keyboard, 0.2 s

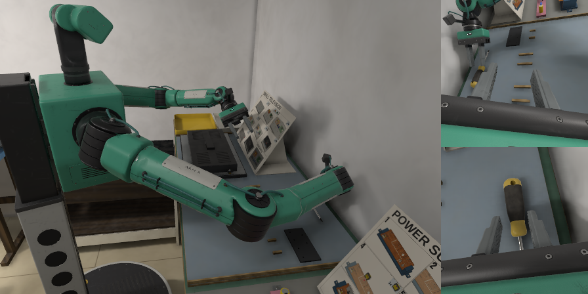R 348 623 893, -12 70 70, 99 0 17, 38. L 101 447 1027, 37 42 -83, -90 39 -20, 49. Base. Camera 684, 1 45 89, 100 -3 0

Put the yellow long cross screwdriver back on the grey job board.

R> d2 r40 s10
